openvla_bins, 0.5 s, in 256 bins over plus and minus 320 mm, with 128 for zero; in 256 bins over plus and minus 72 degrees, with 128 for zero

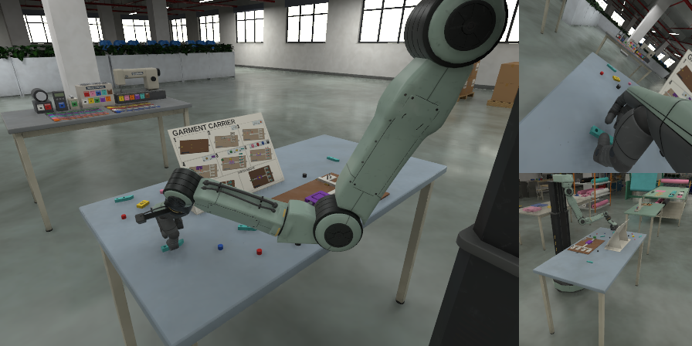R -255 193 858, -3 89 45, -52 -40 76, 11, tips 22 34 128, 24 76 130, 8 52 89, -13 48 79. Base. Camera 1387, 0 -92 -40

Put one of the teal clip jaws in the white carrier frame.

128 132 130 128 128 128 21 128 128 129 128 130 129 128 128 129 128 128 128 128 128 128
